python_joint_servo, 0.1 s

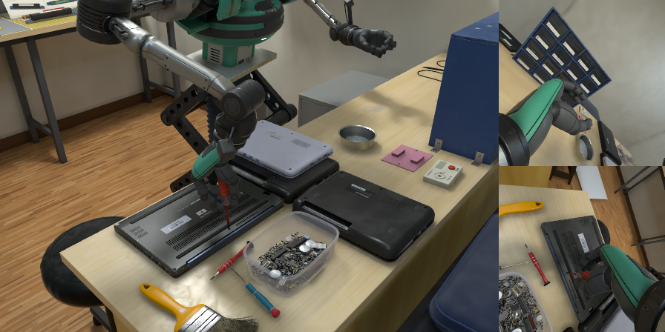R joints 33 95 -44 97 -88 92 -20, 335 -527 83, 22 22 -95, -90 -34 -29, 10, tips 15 32 124, 23 58 125, 6 56 124, -10 44 56, -22 42 50. L joints -66 58 31 138 41 22 95, 363 212 207, 37 -93 -2, -93 -36 -3, 42, tips 15 -18 124, 23 -75 126, 6 -75 125, -10 -40 66, -21 -39 60. Torso joints 228. Base. Camera 765 -1092 584, -47 72 -51, 84 54 -2
right.servo_j([0.581, 1.658, -0.772, 1.699, -1.536, 1.601, -0.348])
right.gripper.move(0.010)
right.move_thumb(0.015, 0.032, 0.124)
right.move_index(0.023, 0.058, 0.125)
right.move_middle(0.006, 0.056, 0.124)
right.move_ring(-0.010, 0.044, 0.056)
right.move_little(-0.022, 0.042, 0.050)
left.servo_j([-1.154, 1.021, 0.546, 2.401, 0.713, 0.386, 1.658])
left.gripper.move(0.042)
left.move_thumb(0.015, -0.018, 0.124)
left.move_index(0.023, -0.075, 0.126)
left.move_middle(0.006, -0.075, 0.125)
left.move_ring(-0.010, -0.040, 0.066)
left.move_little(-0.021, -0.039, 0.060)
torso.move(0.228)
base.move(0.000, 0.000, 0.000)

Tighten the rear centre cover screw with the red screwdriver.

right.servo_j([0.581, 1.647, -0.772, 1.664, -1.475, 1.602, -0.221])
right.gripper.move(0.001)
right.move_thumb(0.015, 0.048, 0.119)
right.move_index(0.021, 0.048, 0.121)
right.move_middle(0.006, 0.051, 0.122)
right.move_little(-0.021, 0.042, 0.050)
left.servo_j([-1.152, 1.020, 0.545, 2.402, 0.714, 0.383, 1.656])
left.move_thumb(0.015, -0.018, 0.125)
left.move_ring(-0.010, -0.041, 0.066)
